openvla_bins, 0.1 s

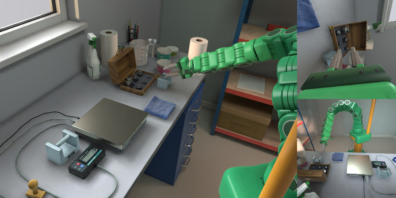R 96 -140 1352, -85 13 52, -37 -84 -40, 29. Camera 783, 6 -82 -57

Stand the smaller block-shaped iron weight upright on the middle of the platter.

135 126 141 127 128 131 79
